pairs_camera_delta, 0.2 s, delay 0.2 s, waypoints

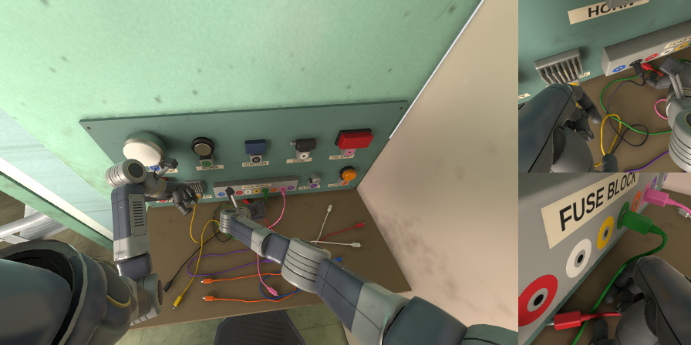R -25 158 862, -14 18 98, 95 -26 18, 13, tips 17 26 106, 18 64 108, 7 44 74, -10 40 66, -22 39 60. L -223 124 648, 52 80 30, 3 33 -94, 25, tips 16 -19 106, 17 -75 108, 6 -43 74, -10 -41 66, -22 -39 60. Base. Camera 757, 0 -65 -76

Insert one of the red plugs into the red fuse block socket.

R: position x=+0 y=+3 z=+2 rotation rx=-0.1 ry=-0.2 rz=-0.2 grip=-13 thumb thumb_x=+0 thumb_y=+8 thumb_z=+0 index index_x=+1 index_y=-11 index_z=+0 middle middle_x=+0 middle_y=+0 middle_z=+0 ring ring_x=+0 ring_y=+0 ring_z=+0 little little_x=+0 little_y=+1 little_z=+0 | L: position x=-1 y=+0 z=+0 grip=+1 thumb thumb_x=+0 thumb_y=+0 thumb_z=+0 index index_x=+0 index_y=-1 index_z=+0 middle middle_x=+0 middle_y=+0 middle_z=+0 ring ring_x=+0 ring_y=+0 ring_z=+0 little little_x=+0 little_y=+0 little_z=+0 | base forward=+0 left=+0 turn_left=+0.0
